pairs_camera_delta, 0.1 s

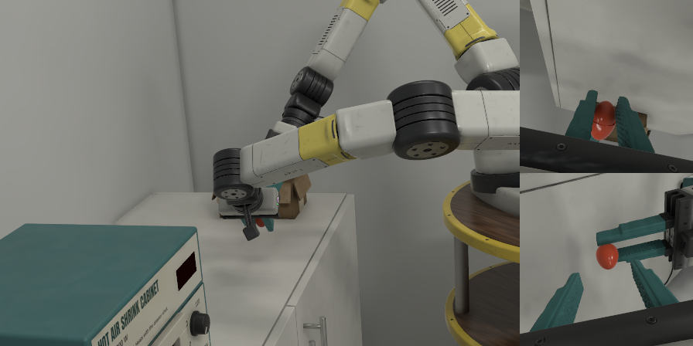R 11 42 1676, -39 87 -29, -19 -39 -90, 63. L 3 105 1644, 19 39 90, -98 3 19, 25. Camera 642, -8 -96 -28

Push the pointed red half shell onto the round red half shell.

R: position x=+15 y=-34 z=+25 rotation rx=+2.3 ry=-0.4 rz=-1.8 | L: position x=-3 y=+4 z=-1 rotation rx=-3.2 ry=+0.3 rz=+0.8 grip=-9
